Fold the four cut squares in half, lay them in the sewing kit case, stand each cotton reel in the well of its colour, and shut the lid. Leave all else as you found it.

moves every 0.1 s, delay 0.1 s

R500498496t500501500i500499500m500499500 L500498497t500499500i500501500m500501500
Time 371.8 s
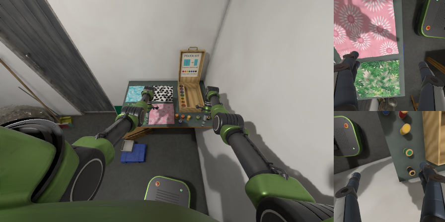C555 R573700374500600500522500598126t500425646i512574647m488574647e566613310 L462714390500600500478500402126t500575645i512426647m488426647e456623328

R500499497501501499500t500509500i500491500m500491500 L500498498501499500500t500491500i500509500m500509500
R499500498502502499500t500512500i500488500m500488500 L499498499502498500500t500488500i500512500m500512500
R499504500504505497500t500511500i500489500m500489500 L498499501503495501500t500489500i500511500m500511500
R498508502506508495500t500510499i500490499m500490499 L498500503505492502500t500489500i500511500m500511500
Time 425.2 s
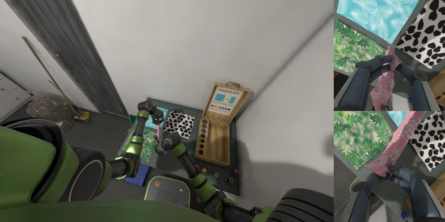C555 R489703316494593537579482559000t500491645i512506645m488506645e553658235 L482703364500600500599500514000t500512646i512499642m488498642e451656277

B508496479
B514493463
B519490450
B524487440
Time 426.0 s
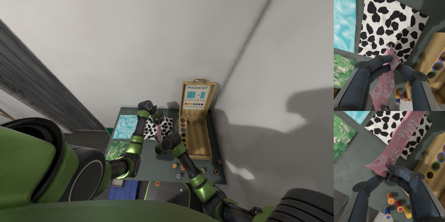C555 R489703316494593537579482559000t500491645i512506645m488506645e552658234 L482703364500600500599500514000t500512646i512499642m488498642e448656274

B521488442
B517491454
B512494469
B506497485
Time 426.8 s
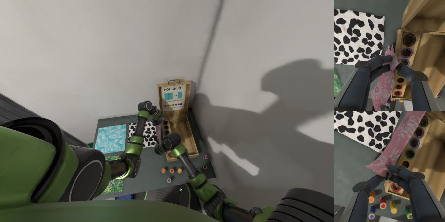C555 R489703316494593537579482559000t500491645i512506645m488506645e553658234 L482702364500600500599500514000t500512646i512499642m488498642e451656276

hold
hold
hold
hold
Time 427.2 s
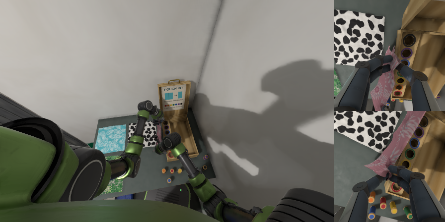C555 R489703316494593537579482559000t500491645i512506645m488506645e553658234 L482703364500600500599500514000t500512646i512499642m488498642e451656277

hold
hold
hold
hold
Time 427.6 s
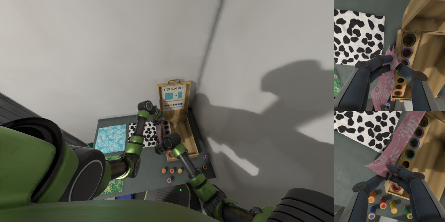C555 R489703316494593537579481559000t500491645i512506645m488506645e554658235 L482702364500600500599500514000t500512646i512499642m488498642e451656277

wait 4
R502500499 L502499499
R505500500 L505500500
R509500500 L509500501
R513501501 L513501501
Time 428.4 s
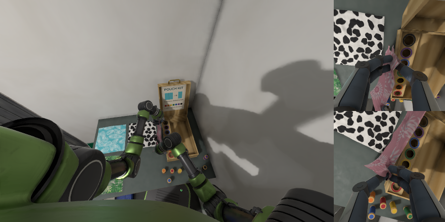C555 R490703317494593537579482559000t500491645i512506645m488506645e554658234 L482703365500600500599500514000t500512646i512499642m488498642e451656277

R518502501 L517502502
R521503502 L520503502
R522503502499500500500 L522504502
R522504502 L522504502
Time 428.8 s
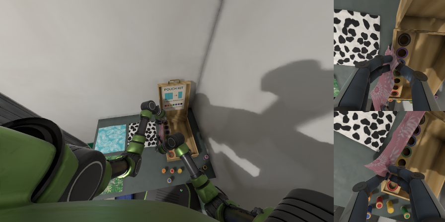C555 R495703317494593537579482559000t500491645i512506645m488506645e555658233 L487703365500600500599500514000t500512646i512499642m488498642e452655279

R522505502 L522505502
R522505502499500499500 L522506502
R522506502499500499500 L522506502
R522506503 L522506502
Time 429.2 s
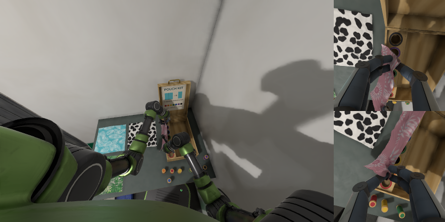C555 R502705318494593536579482559000t500491645i512506645m488506645e556658231 L494705366499600500599501514000t500512646i512499642m488498642e454655281

R522507502499500499500 L521507502
R522507502498500499500 L521507502
R522507502 L521508502
R521508502498501499500 L520508503
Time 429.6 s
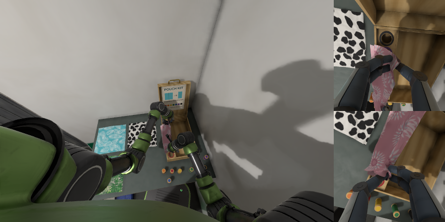C555 R508707319495594535579483559000t500491645i512506645m488506645e556658230 L501708367500600500599500514000t500512646i512499642m488498642e457654283

R520508502498500498500 L520509502
R520509502498500498500 L519510502
R520510503498500497500 L520511502
R520511502498500497500 L519511502
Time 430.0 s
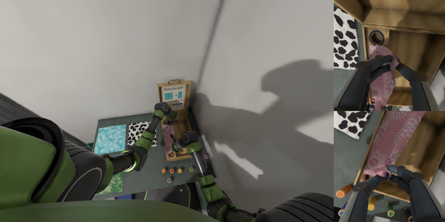C555 R516710320496595532578483560000t500491645i512506645m488506645e556658230 L508711368499600500599501514000t500512646i512499642m488498642e459653285

R519511502497500497500 L519512502
R518511502497500497500 L518512502
R518512502497501497500 L518513502
R518513502498501497500 L517514501
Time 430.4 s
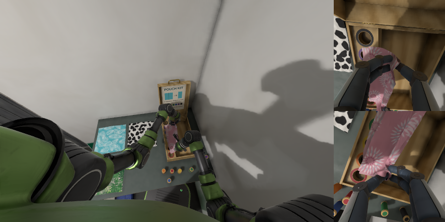C555 R523714321499596529578482560000t500491645i512506645m488506645e555658231 L515715369500600500599501514000t500512646i512499642m488498642e462651288

R517514501498501497500 L516514502
R517515501498500497500 L515514502
R516515501498500497500 L514515501
R516516502497500497500 L514515501
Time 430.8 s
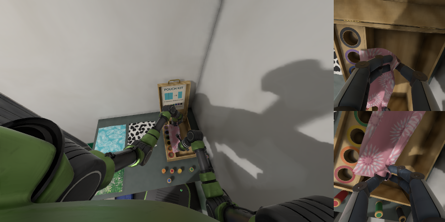C555 R528719322502596527578481560000t500491645i512506645m488506645e555658233 L520720370500600500599501514000t500512646i512499642m488498642e465650291

R514516502 L513516501
R514517502497500497500 L513516501
R513518501 L512516501
R512518501498500497500 L511517501
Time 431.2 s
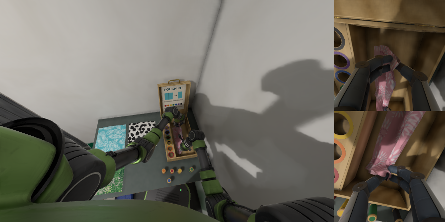C555 R534725323505597524577481561000t500491645i512506645m488506645e555658235 L525726371499600500599501514000t500512646i512499642m488498642e468647294

R511519500498501497500 L510517501
R511518501497501496500 L509517501
R509518501 L508516501
R508517500498500497500 L507515500
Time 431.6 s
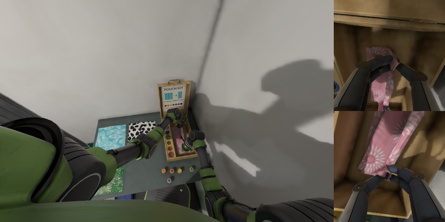C555 R538731324508597521577480561000t500491645i512506645m488506645e554658238 L528732371500600500599501514000t500512646i512499642m488498642e471645298

R506516499 L505514500
R504513499 L503512499
R502509499 L502508499
R501506499 L501505499
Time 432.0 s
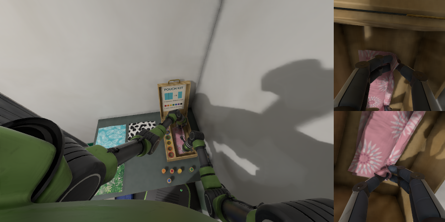C555 R540737324511598519576479561000t500491645i512506645m488506645e554658240 L531737371500600500599500515000t500513646i512499642m488498642e474641302

hold
hold
Lt500497499
Lt500496498i500501499
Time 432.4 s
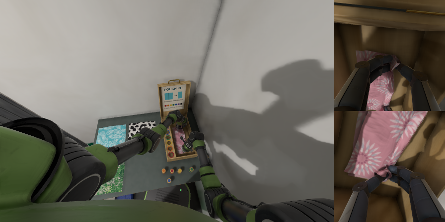C555 R540738324511597520576479561000t500491645i512506645m488506645e554658241 L531738372500600500599500514000t500512646i512498643m488498642e476640304

Lt500495498
Lt500493497
hold
Rt500493501i500508502m500508502 Lt500506500i500485505m500485505
R500500499t500486500i500516501m500516502 Lt500511500i500478505m500478505
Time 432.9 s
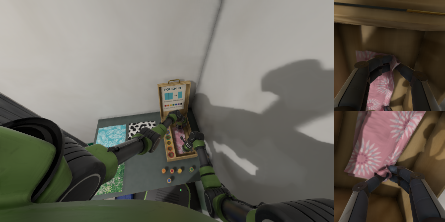C555 R540738324511597519576479561000t500491645i512506645m488506645e554658241 L531738372500600500599500514000t500511645i512497642m488498642e476640304

R500499499t500484500i500517501 L499498499t500513500i500478504m500477505
Rt500484500i500509500m500508500 Lt500506500i500491501m500488502
Rt500488501i500501500m500501500 Lt500501500i500497500m500493501
Rt500495501i500499500 Lt500498500i500503500m500497501
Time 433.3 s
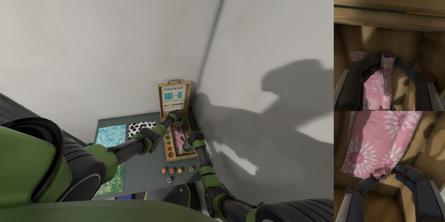C555 R540737324511597519576479561025t500479644i512522647m488520647e554658241 L531738372500600500599500514028t500522645i512477647m488478647e475640304

Rt500506499i500494498m500493498 Lm500498501
Rt500500502i500499500m500499500 Li500503500m500499501
Rt500501501m500501500 L500500499500500499500m500500501
R499499499t500502500i500496499m500496499 L500499499501500498500
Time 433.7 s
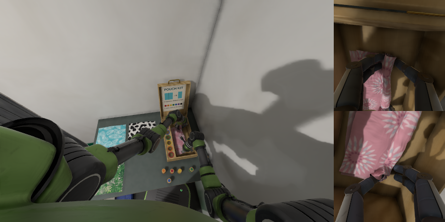C555 R540738324511598519576479561020t500480644i512518646m488517646e554658241 L531738372500600500599500514025t500520645i512480647m488478647e475640304

Rt500510497i500489497m500489497 L500498499501500496500m500501500
R500498498500500499500t500501500i500499500m500498500 L501498499501500493500
R500495498t500505499i500497499m500497499 L502496500502500490500m500502500
R500493497501500498500t500504499i500497499m500497499 L503495500502500489500m500502500
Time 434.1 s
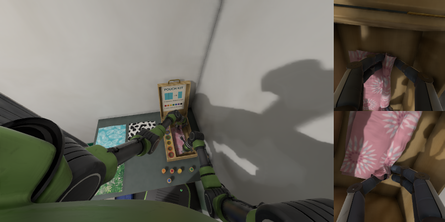C555 R540737324511598519576479561011t500485643i512513645m488512645e554658240 L531737372505600501599495514024t500520645i512480647m488478647e474641302

R501492497501500498500t500503500i500498500m500498500 L503493500502500489500m500503500
R501491497501500497500t500499501i500500501m500500501 L504491500502500489500
R502491497 L505490499502500489500
R502490496501500497500t500498501i500501501m500501501 L506490500502500489500
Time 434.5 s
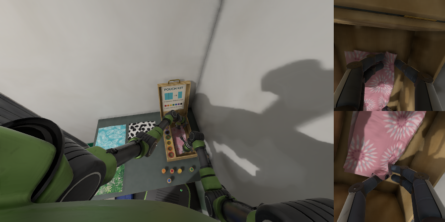C555 R541735323514597520576477561007t500487643i512512645m488511645e554658239 L533736372517599503597483514023t500520645i512481647m488481647e471644300

R503489496502500497500t500498501i500501501m500501501 L506489500501500489500
R503488496503500497500t500494502i500507501m500508501 L506489500501500491500
R503487496503500498500i500506501 L506487500501500493500
R502487496503499499500 L505487500
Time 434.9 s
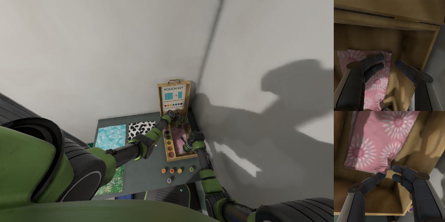C555 R542731322517596522575473561015t500483645i512516646m488515646e555658236 L535732372528596504595471514022t500520645i512481647m488481647e468646298

R501487496503499500500t500498500 L503486499
R501487497503499500500 L502486499
R501486497 L501486499
R500488498502500500500 L501488499
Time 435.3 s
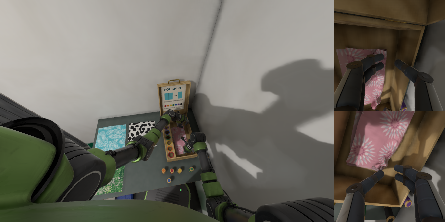C555 R542727321517595525574471560022t500480645i512519647m488519647e555658233 L537728372530595505594469514022t500520645i512481647m488481647e467647296

R500491498 L501491499
L500494499
hold
hold
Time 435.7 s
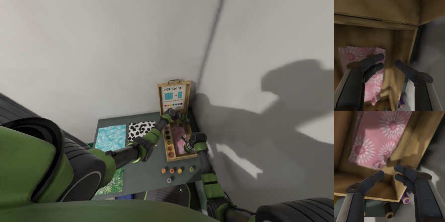C555 R543724321517595527574470560022t500480645i512519647m488519647e555658231 L537725372530595505594469514022t500520645i512481647m488481647e467648295

hold
hold
hold
R499499500
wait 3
R498496500500501501500t500495500i500506500m500505500 L499496499t500505501i500495500m500495500
R497492500499503502500t500486500i500514500m500513500 L497492498500500502500t500513501i500487500m500486500
R495485500498506504500t500479500i500521500m500521500 L494484497500500504500t500521500i500479500m500479500
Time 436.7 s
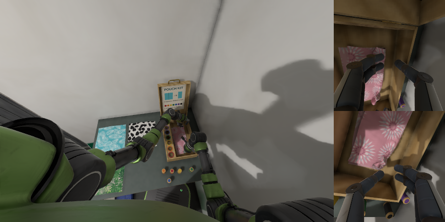C555 R542724321517595526574470560024t500479645i512520647m488520647e555658231 L537725372530595505594469514024t500521645i512480647m488480647e467648295

R492479500496509506500 L489477496499500506500
R486474500495512508500 L483471496499500508500
R480472501494514509500 L476470495499500509500
R472477499493516509500 L468476494498500510500
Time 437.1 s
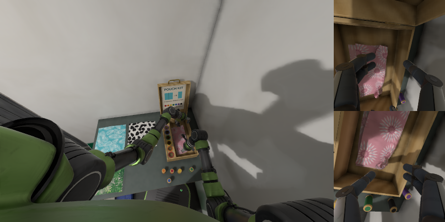C555 R541719322514596523580476555061t500460645i512538647m488538647e555658233 L535720372526596504595474514061t500540646i512462647m488462647e465649291

R465483498493517508500 L461482493498500510500
R456489495493517507500 L453489492498500510500
R448492494493517506500 L447492492499500510500
R443494492493516506500 L444494491499500509500
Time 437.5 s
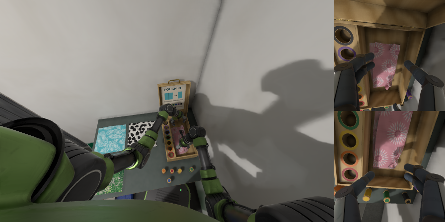C555 R529712321507599512592489539065t500458645i512540647m488541647e554658236 L522712370514599502598486514065t500542645i512459647m488460647e461652287

R441496492493514505500 L442495491499500508500
R440497491494512505500 L442496491499500507500
R440497491496511504500 L442498491499500506500
R440498491497508503500 L442498491499500505500
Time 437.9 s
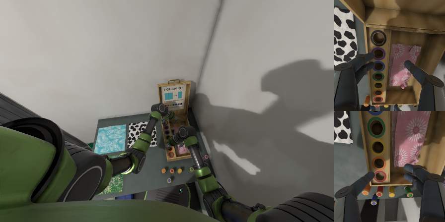C555 R510710319503600504597496523065t500458645i512540647m488541647e553658239 L503710367505600501599495514065t500542645i512459647m488460647e456654282

R440498492498506503500 L441499491
R440500494 L441500493499500502500
R441501497 L441501497
R441503502 L441503501
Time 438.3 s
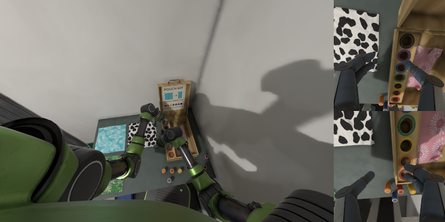C555 R490710317501600500599499515065t500458645i512540647m488541647e549657243 L483710365501600501599499514065t500542645i512459647m488460647e451656277

R441504506 L441505506
R442506511 L442506511
R443508515 L444508515
R446510521 L448510520
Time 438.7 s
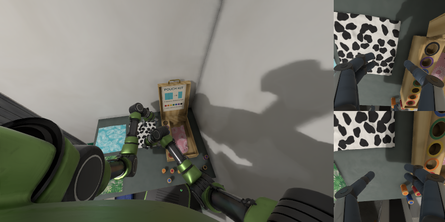C555 R471712318500600500599500515065t500458645i512540647m488541647e540655252 L464712367501600500599499514065t500542645i512459647m488460647e447656277

R450512525 L452512525
R457512528 L459513528
R464512527 L466512528
R474509522 L476509523
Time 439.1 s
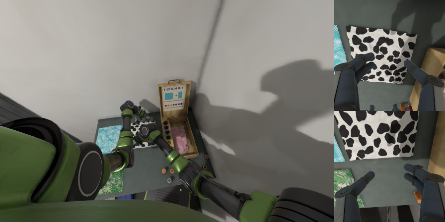C555 R455715325500600500599500515065t500458645i512540647m488541647e527648264 L449715373501600500599499514065t500542645i512459647m488460647e443653287

R483506515 L484506516
R492503508
L498500502
hold
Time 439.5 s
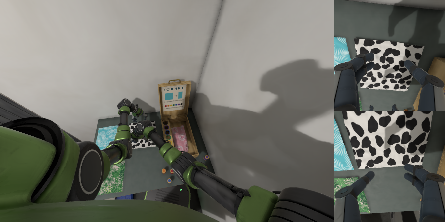C555 R446719332500600500599500515065t500458645i512540647m488541647e520641272 L441719380501600500599499514065t500542645i512459647m488460647e440650294

hold
hold
hold
hold
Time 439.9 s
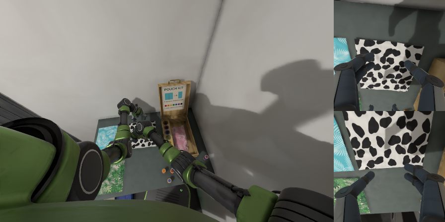C555 R446719333500600500599500515065t500458645i512540647m488541647e519640273 L440719381500600500599500514065t500542645i512459647m488460647e440649295

hold
R502498498
hold
R502499498 L502499499
